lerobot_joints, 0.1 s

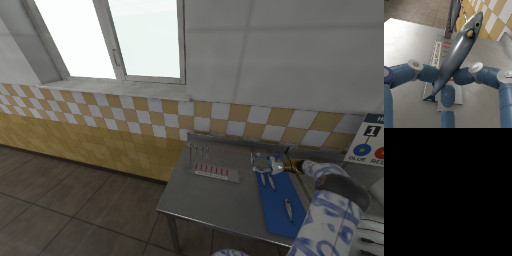R joints 34 58 12 71 55 97 -23, 581 -18 1022, 1 97 -22, 95 -8 -29, 17, tips 0 -20 132, 12 8 132, -13 7 131. Torso joints 533. Base. Camera 27 174 1578, 81 21 -54, 25 -97 0
{"j1.pos": 33.8, "j2.pos": 57.5, "j3.pos": 12.2, "j4.pos": 70.6, "j5.pos": 55.4, "j6.pos": 96.8, "j7.pos": -22.7, "grip.pos": 12, "thumb_x.pos": 0.0, "thumb_y.pos": -20.1, "thumb_z.pos": 132.0, "index_x.pos": 12.3, "index_y.pos": 8.3, "index_z.pos": 131.6, "middle_x.pos": -13.2, "middle_y.pos": 7.5, "middle_z.pos": 131.4, "t1.pos": 532.9, "forward.pos": 0.0, "left.pos": 0.0, "turn_left.pos": 0.0}

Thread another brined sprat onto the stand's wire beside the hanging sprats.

{"j1.pos": 33.9, "j2.pos": 63.9, "j3.pos": 18.1, "j4.pos": 68.5, "j5.pos": 60.5, "j6.pos": 97.2, "j7.pos": -32.4, "grip.pos": 2, "thumb_x.pos": 0.0, "thumb_y.pos": -14.5, "thumb_z.pos": 129.4, "index_x.pos": 12.3, "index_y.pos": 2.5, "index_z.pos": 130.1, "middle_x.pos": -12.0, "middle_y.pos": 3.0, "middle_z.pos": 129.4, "t1.pos": 532.9, "forward.pos": 0.0, "left.pos": 0.0, "turn_left.pos": 0.0}
